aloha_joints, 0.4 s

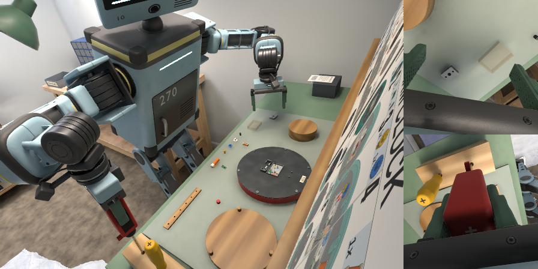R joints 124 95 -95 123 -85 101 -53, 314 -471 247, -1 -1 -100, -99 15 0, 42. L joints 83 60 -75 130 77 -93 6, 358 248 129, 1 -1 -100, -88 -47 0, 110. Torso joints 476. Base. Camera 722 -583 651, -56 60 -57, 80 58 -18
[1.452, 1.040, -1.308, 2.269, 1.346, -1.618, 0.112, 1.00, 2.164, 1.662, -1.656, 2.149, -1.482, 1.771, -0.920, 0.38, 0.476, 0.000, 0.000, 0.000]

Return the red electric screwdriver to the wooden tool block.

[1.451, 1.040, -1.308, 2.268, 1.346, -1.618, 0.111, 1.00, 2.140, 1.668, -1.670, 2.158, -1.501, 1.739, -0.921, 0.29, 0.476, 0.000, 0.000, 0.000]
